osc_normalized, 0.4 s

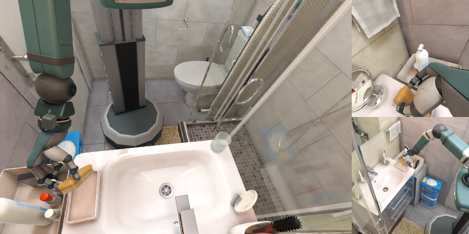R 662 -349 987, 72 25 -65, -3 -92 -38, 23, tips 16 18 125, 17 69 126, 6 45 63. Camera 854 -205 1459, -46 37 -81, 45 88 15

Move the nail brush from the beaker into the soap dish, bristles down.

[0.007, -0.191, -0.140, 0.155, 0.289, -0.025, 0.83, 0.000, 0.000, 0.000, 0.000, 0.000, 0.000, 0.000, 0.000, 0.000]
